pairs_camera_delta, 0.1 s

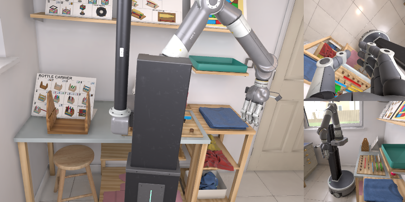R 504 89 1219, -7 93 35, -70 21 -68, 20, tips 0 -23 176, 30 20 178, 0 20 178, -30 20 178. Base. Camera 814, 9 -92 -38

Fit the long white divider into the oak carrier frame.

position x=-36 y=-7 z=+38 rotation rx=+0.8 ry=-13.0 rz=-5.0 grip=+1 thumb thumb_x=+0 thumb_y=+0 thumb_z=+0 index index_x=+0 index_y=+0 index_z=+0 middle middle_x=+0 middle_y=+0 middle_z=+0 ring ring_x=+0 ring_y=+0 ring_z=+0 | base forward=+0 left=+0 turn_left=+0.0
